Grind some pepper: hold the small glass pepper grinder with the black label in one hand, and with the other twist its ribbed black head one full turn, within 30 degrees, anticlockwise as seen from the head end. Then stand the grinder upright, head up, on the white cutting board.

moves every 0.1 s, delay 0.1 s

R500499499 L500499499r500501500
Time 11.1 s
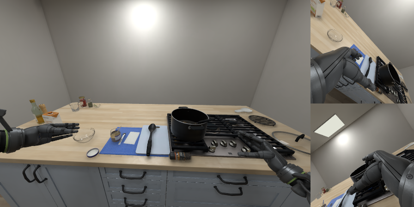C521 R586572331418507557552465578081t513490603i518589604m503590605r489590602l476588586e607619225 L427555330590520540544467417080t513510603i518411604m503411605r489410602l476412586e377589240

R498501501499500498500t500506501i500494501m500494500r500494500l500496502 L503500499502501501500t500494501i500506501m500506500r500506500l500504502
R495505504499500496500t500511501i500489501m500488500r500488500l500491504 L507501500504502503500t500489501i500511501m500512500r500512500l500509504
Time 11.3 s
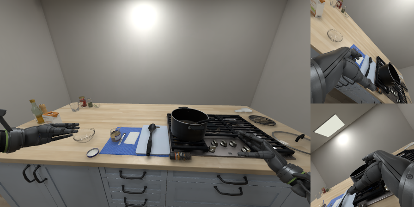C521 R585572331418507557552465578081t513491604i518587605m503588605r489588602l476587586e607619225 L427555330590520540544467417080t513509604i518413605m503412605r489412602l476413586e377589240

R489510509497499492500t500511501i500487501m500488500r500488500 L514503502509503505500t500488501i500513501m500512500r500512500
R482516514495499487500t500511500i500490500m500488500r500489500l500495503 L521504505513505508500t500488500i500511500m500512500r500512500l500505503
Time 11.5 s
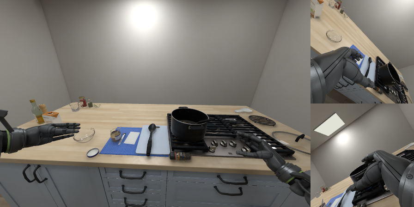C521 R584574333419511557550464578067t513499605i518578606m503579605r490579602l476580589e608618226 L428555331590520539544471415066t513500605i518422606m503421605r489421602l476420589e377590240

R476520519493498483500t500511501i500496501m500498500r500495500l500496502 L527505507517507510500t500494500i500502500m500501500r500505500l501505502
R473523522492498480500t500501500i500500499m500499500r500499500l501495502 L531506507519508511500t501481499i500509500m500505500r500504500l501506502
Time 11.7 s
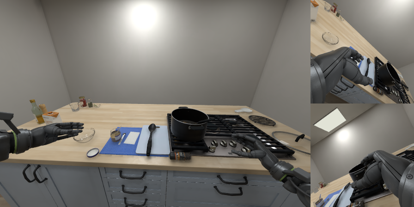C521 R581576335419517556547463580058t513504605i518574606m503575605r490575602l476579590e609617227 L431556332590521538543478412057t513496605i518427606m503425605r490426602l476421590e377590240

R472525524492498479500t500503500i500499500m500499500r500498500 L533507507520508511500t500498500i500499500m500501500
R471526525492499478500t501517498i500491499m500494499 L533507507521509511500t500487499i500507500m500506500
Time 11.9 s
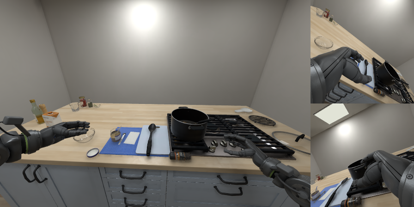C521 R576582340422532553541461583056t513506605i518574605m503575605r490574602l477575592e612614232 L438558333590524536539494408045t513486605i518430606m503427605r490427602l477426592e378590242

R470526525492499478500t500500499i500498500m500498500l500499500 L533507507521509511500t499507500i500499500m500501500
R470525525492499478500t500506499i500495500m500496500 L533507507521509511500m500501500
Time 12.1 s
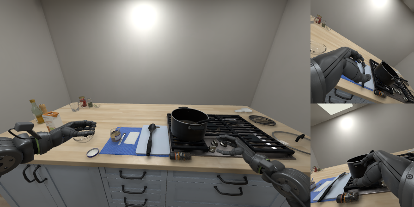C521 R572585343425541552536460584043t513515605i518569605m503572605r490573602l477574592e612614235 L442558334590525535535504406042t513485604i518431606m503429605r490428602l477426592e378590242

R470525524492498478500t499491500i500503500m500501500 L533507507521509510500
R470525524492498478500t500494500 L533507507521510510500
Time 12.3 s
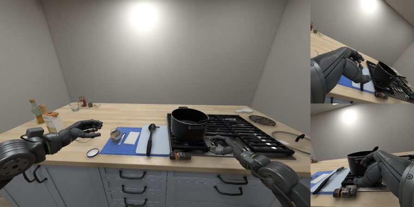C521 R566591348431555548529460587045t513513604i518569605m503571605r490572602l477574592e611612244 L449560336591527533528521406050t512492605i518429606m503429605r490428602l477427592e378589245

R469526525491498478500e484500542 L533507507521510510500
R469526525491498478500 L533507507521510510500
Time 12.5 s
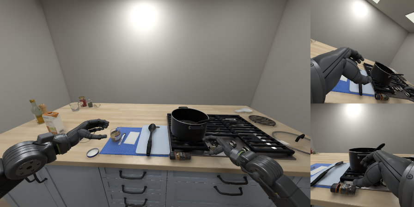C521 R562595351437562545525461589051t513508604i518571605m503572605r490572602l477574592e611612247 L453561337591528531523530407051t512493605i518429606m503429605r490428602l477427592e378589246

R469526525492498478500i500501500 L533507507521510510500
R468526525492498478500 L533507508521510510500
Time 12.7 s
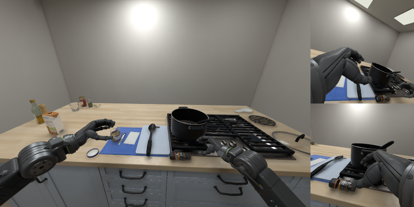C521 R556601356447574540518463591053t513507604i518572605m503572605r490572602l477574592e606612257 L460563339591530529514545412051t512493605i518429606m503429605r490428602l477427592e379589252

R469525524492499478500 L533506507520511509500
R470524523492499479500 L532506507519511509500
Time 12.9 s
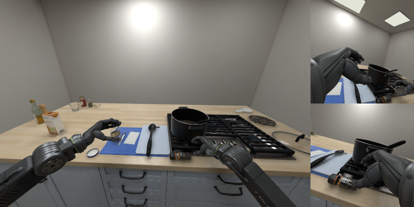C521 R551606360456582536512466593053t513506604i518572605m503572605r490572602l477574592e602612264 L466564340591532527505556417051t512493605i518429606m503429605r490428602l477427592e381590256

R474521520494499482500 L527505506517509507500e508496525
R479516515495499486500 L521504505514507506500
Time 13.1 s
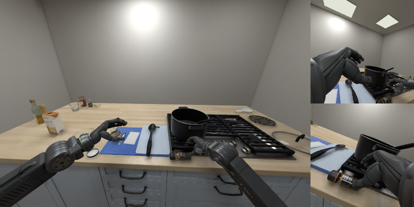C521 R548609363463587533509468594053t513506604i518572605m503572605r490572602l477574592e600611267 L470565341591533525499562422051t512493605i518429606m503429605r490428602l477427592e381589258

R486510509497499491500 L514503503509504504500
hold
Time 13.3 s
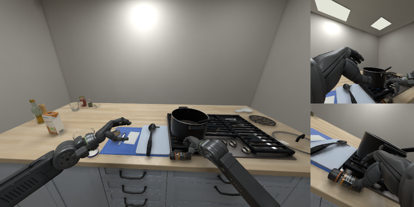C521 R544612366471591530506471595053t513506604i518572605m503572605r490572602l477574592e595610273 L473566342591534524494569428051t512493605i518429606m503429605r490428602l477427592e383589263

hold
hold
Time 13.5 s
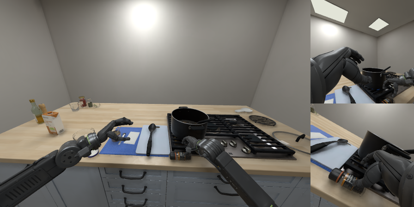C521 R544613366472591529505471596053t513506604i518572605m503572605r490572602l477574592e595610274 L474566342591534524493570428051t512493605i518429606m503429605r490428602l477427592e383589263

L501499498
hold
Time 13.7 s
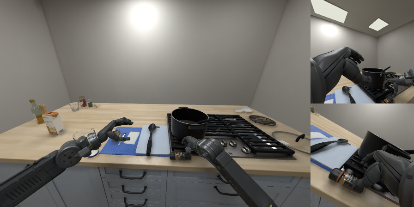C521 R544613367472591529505471595053t513506604i518572605m503572605r490572602l477574592e595610274 L474566342591534524493570429051t512493604i518429606m503429605r490428602l477427592e383589264

hold
hold
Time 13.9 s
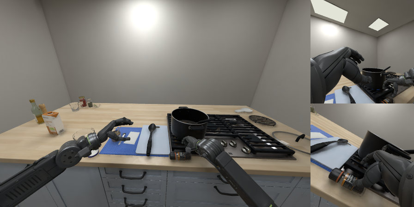C521 R544613367472591529505471595053t513506604i518572605m503572605r490572602l477574592e595610274 L474566342591534524493570429051t512493604i518429606m503429605r490428602l477427592e383589263

hold
L501498498
R501499498 L502498497
hold
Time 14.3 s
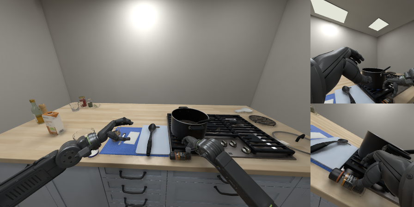C521 R544613367472591529505471595053t513506604i518572605m503572605r490572602l477574592e595610274 L474566342591534524493570429051t512493605i518429606m503429605r490428602l477427592e383589263

hold
hold
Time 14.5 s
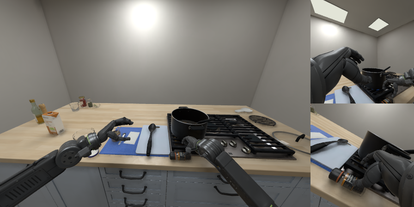C521 R544613366472591529505471595053t513506604i518572605m503572605r490572602l477574592e595610274 L474566342591534524493570429051t512493605i518429606m503429605r490428602l477427592e383589263

hold
R501508496 L502500499502501501500
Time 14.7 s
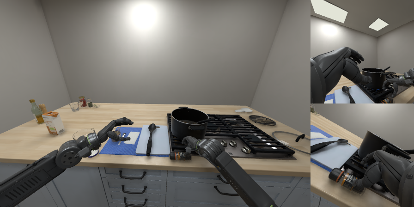C521 R544613366472591529505471595053t513506604i518572605m503572605r490572602l477574592e595610274 L474566342591534524493570429051t512493605i518429606m503429605r490428602l477427592e383589263

R501519494500499500500 L504501500503502502500
R498533496e496513489 L507503501505503503500
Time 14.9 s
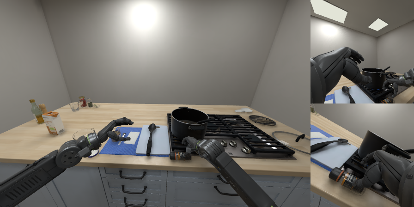C521 R544614366472591529505471595053t513506604i518572605m503572605r490572602l477574592e595610273 L474566342591535524492570429051t512493605i518429606m503429605r490428602l477427592e383589264

R495540501t500504500i500497500m500497500r500497500l500497500e491515490 L510504503506503504500
R493538505t500505500i500498500m500499500r500496500l500496500e488514494 L513507504509505505500
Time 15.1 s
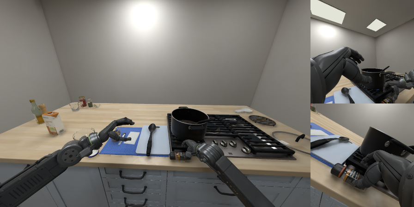C521 R543621366472591529504471596052t513507604i518571605m503572605r490572602l477573592e594613271 L476567342590536523489573432051t512493605i518429606m503429605r490428602l477427592e386593265

R493530506t501516499i500492500m500496500r500495500l500495500e489510498 L515508505510506506500
R496518504500500499500t500504500i500496500m500496500l500496500e492506500 L517509505511507507500
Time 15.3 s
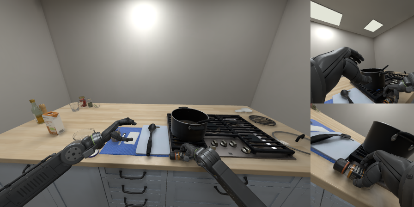C521 R542627367472591529504471596044t513513604i518569605m503570605r490569602l477570592e592615270 L478568343590538523484576437051t512493605i518429606m503429605r490428602l477427592e390598267

Rt500503500i500495500m500495500r500495500l500495500 L518508505512507507500
Rt499497500i500499500m500495500r500495500l500495500 L518508505512507507500
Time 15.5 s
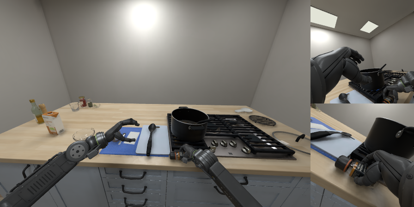C521 R542629367472592529504471596040t513514604i518567605m503567605r490567602l477567592e591616270 L481570344589540521478579442051t512493605i518429606m503429605r490428602l477427592e394602270

Rm500495500r500495500l500495500 L518509506512507507500
Rt500502500i500499500m500500501r500499500l499500500 L516508505510506506500
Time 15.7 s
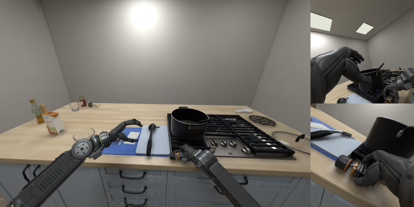C521 R542629368472592529504471596040t513513604i518566605m503566605r490565602l477565592e591616270 L483571345589541521474581447051t512493605i518429606m503429605r490428602l477427592e396604271

Rt501518497i500491499m500498500r500498500l500499500 L513507504509505506500
R500500498t502532491i500484497m500494498r500496499l500499500 L510505503507504504500
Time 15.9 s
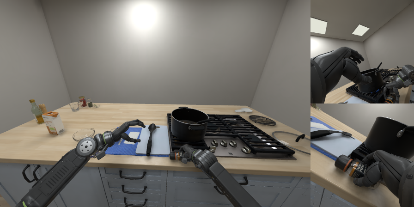C521 R542630367473592529504471596039t513514604i518565605m503565606r489564602l477565592e591616270 L486573346588544520469583455051t512493605i518429606m503429605r490428602l477427592e402607275

Rt503538486i499480495m500490497r500495499l500497500 L507503502505503503500
Rt503536487i499480495r500494499
